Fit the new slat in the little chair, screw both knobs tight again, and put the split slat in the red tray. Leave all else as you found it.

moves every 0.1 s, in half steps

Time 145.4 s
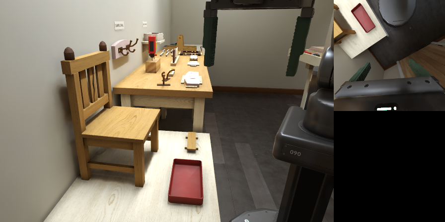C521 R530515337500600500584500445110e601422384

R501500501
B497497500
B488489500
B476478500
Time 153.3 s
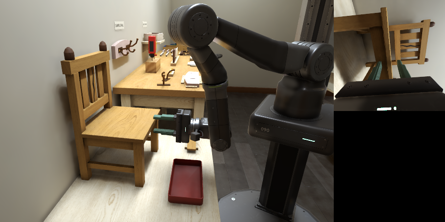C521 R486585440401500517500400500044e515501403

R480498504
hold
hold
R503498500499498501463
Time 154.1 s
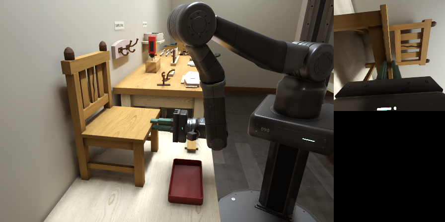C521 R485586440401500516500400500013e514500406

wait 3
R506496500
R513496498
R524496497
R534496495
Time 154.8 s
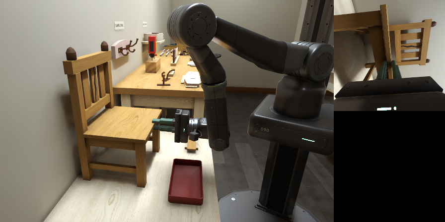C521 R487586440401500516500400500013e515501404

R538496494
R537496495500500500530
R527496497
hold
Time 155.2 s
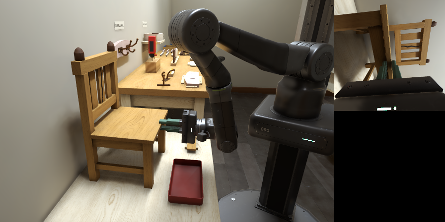C521 R493586439401500516500400500013e516504400

hold
hold
hold
hold
R503500500
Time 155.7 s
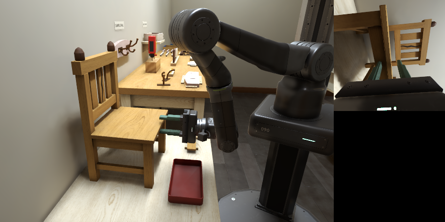C521 R493585439401500516500400500043e516504400

hold
hold
hold
R525494496499500499500
R546488493497500495500
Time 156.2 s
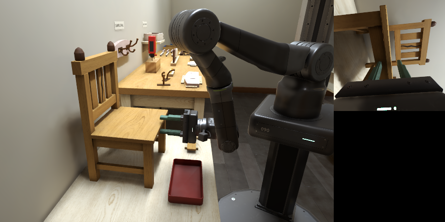C521 R493585438401500516500400500043e516504398

R534470492493500483500
R507452495487500472500
R493436496483500468500
R491428498478500470500
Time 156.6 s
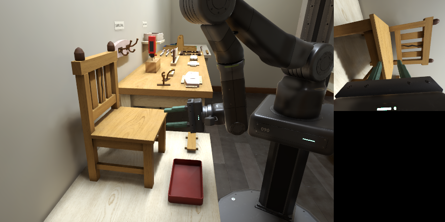C521 R498576437403519515482402509043e524482399

R491422495474498472500
R490416494476496473500
R488408492476494476500
R488404489477492477500
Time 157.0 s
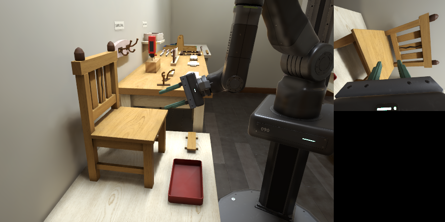C521 R495562436408537509466409523043e549444415

R487400488480488477500
R484396488483484477500
R478400486489480477500
R471406482496476472500
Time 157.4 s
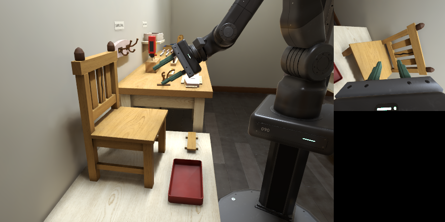C521 R491538433416554492447421530043e583424432

R465420482501476469500
R462432482505476470500
R461446481508478470500
R459452480508478470500
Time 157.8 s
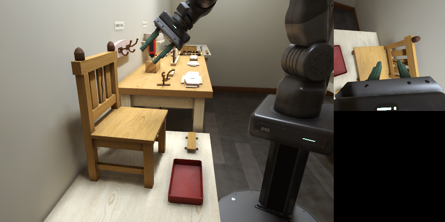C521 R484524430430569482429432519043e593421436

R459462482511480470500
R459466482513480471500
R457472483514480469500
R454476483514482469500
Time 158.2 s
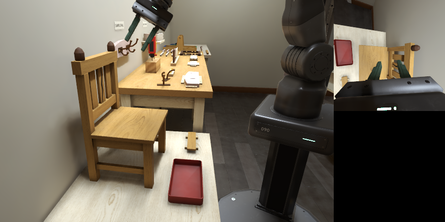C521 R474516426449584479414449503043e584423435

R449480482514482469500
R448482483515482471500
R444482482515484471500
R441482479518486471500
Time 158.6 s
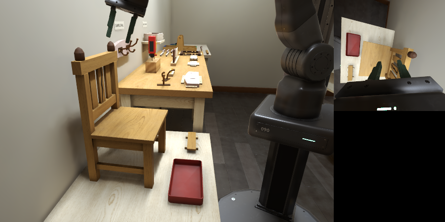C521 R463512423472595484406470486043e566430431

R437482481518486471500
R434482481518486471500
R440482484516488476500
R451486486513492485500
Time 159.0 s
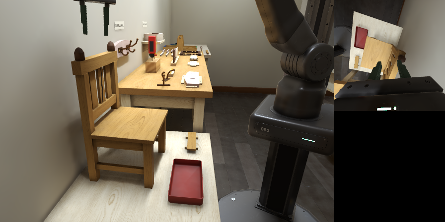C521 R447508419496600497404496473043e542447424

R473490492507496493500
hold
hold
hold
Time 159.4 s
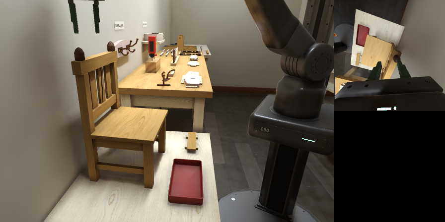C521 R443507418500600500404500471043e536453422

R496504502500510500500
R486514504500522500500
R479522505500530500500
R476526506500534500500
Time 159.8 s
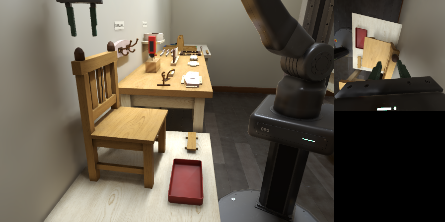C521 R440510418500600500401500484043e533457422

R479530505501536501500
R482534505501536501500
R489540503500536500500
R494546500499534501500
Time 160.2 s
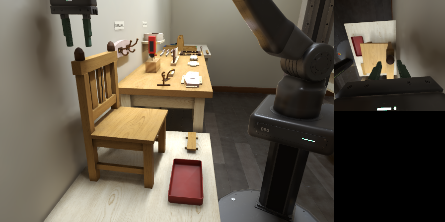C521 R436517419500600500401500511043e529462422

R500542500499528501500
R503530500500520500475
R504516501500510500500
R503506500
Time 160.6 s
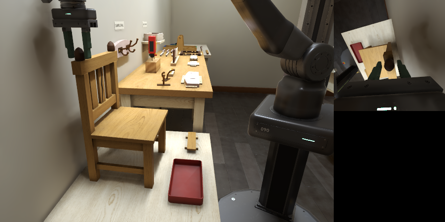C521 R436525419500600500403500526040e528463422

hold
hold
hold
hold
R503498500500454500500
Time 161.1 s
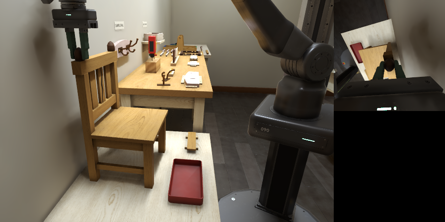C521 R436525419500600500403500523027e528463422

R503498500500406500500
R503498500500386500500
R504498501500386500500
R504498501500386500500
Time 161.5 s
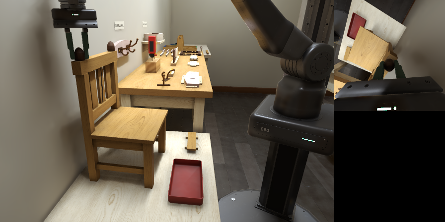C521 R435525419500600500416500445027e528463422

R504498501500386500500
R504498501500386500500
R504498501500386500500
R504498501500386500500
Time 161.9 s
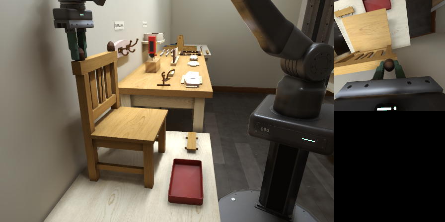C521 R435525419500600500485500401027e528463422

R504498501500386500500
R506498503500386500500
R506498503500386500500
R506498503500386500500
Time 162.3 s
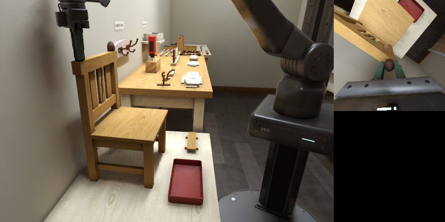C521 R435525419500600500563500422027e529462422

R506498503500386500500
R504498504500386500500
R504498504500394500510
R504498504500434500507
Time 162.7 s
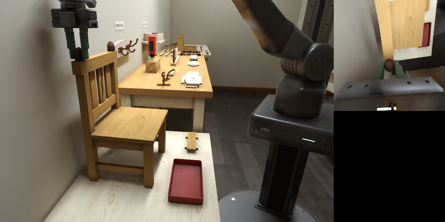C521 R436525418500600500599500489027e529462422

R504498504500484500500
R504498504500542500500
R503498503500586500500
R503496500500608500500
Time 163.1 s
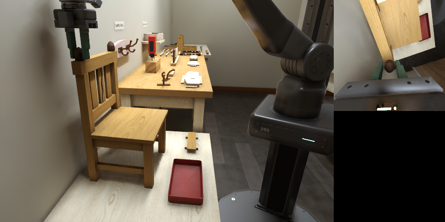C521 R436525419500600500593500462034e529462422

R503498500500614500500
R503498500500614500500
R503498500500614500500
R503498500500614500500
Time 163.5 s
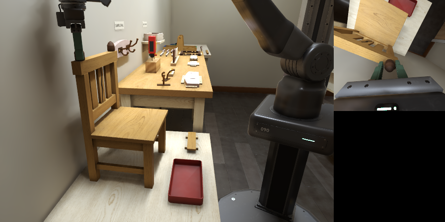C521 R436525419500600500524500403034e529462422

R503498500500614500500
R504498501500614500500
R504498501499614501500
R503498503499614501500
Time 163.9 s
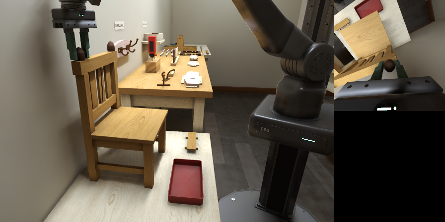C521 R436525419500600500453500411034e529462422

R501496501500614500500
R503498500500614500500
R503498500500614500500
R504498501500614500500
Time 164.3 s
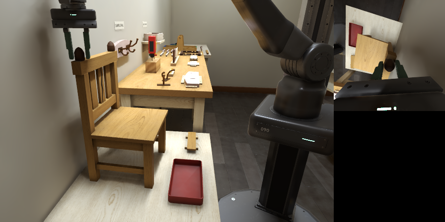C521 R436525419500600500403500475034e529463422

R503498500499606501485
R503498500499568501500
R503496500500518500500
R503498503500458500500
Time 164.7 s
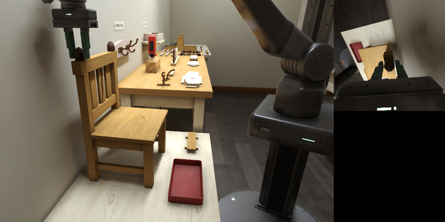C521 R436524419500600500402500520027e529462422

R503498500500412500500
R504498501500390500500
R504498501500386500500
R504498501500386500500
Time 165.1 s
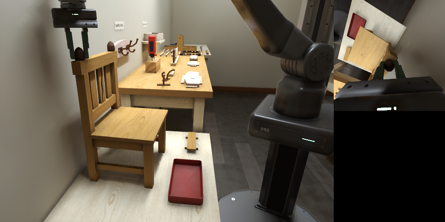C521 R435524419500600500416500445026e529463422

R504498501500386500500
R504498501500386500500
R504500501500386500500
R504500501500386500500
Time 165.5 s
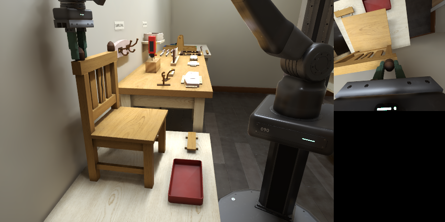C521 R435524419500600500485500401026e528463422

R504500501500386500500
R504500501500386500500
R506500503500386500500
R506500503500386500500
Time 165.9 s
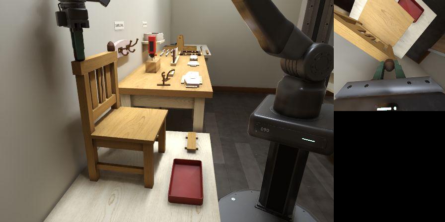C521 R435524419500600500563500422026e529462422

R504500504500386500500
R504500504500386500500
R504500504500394500510
R504500504500432500507
